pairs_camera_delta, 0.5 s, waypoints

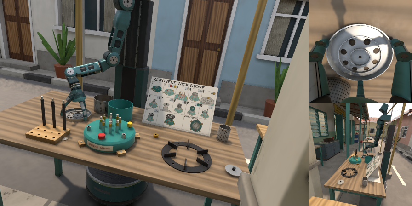R -474 65 1272, -13 92 36, -75 -33 58, 148, tips 0 -88 150, 75 43 151, -76 44 150. Base. Camera 595, 12 -92 -36

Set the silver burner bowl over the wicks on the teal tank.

position x=+30 y=-67 z=-46 rotation rx=+0.4 ry=+0.3 rz=-0.6 grip=-5 thumb thumb_x=+0 thumb_y=+28 thumb_z=+6 index index_x=-45 index_y=-25 index_z=+6 middle middle_x=+41 middle_y=-23 middle_z=+7 | base forward=+0 left=+0 turn_left=+0.0
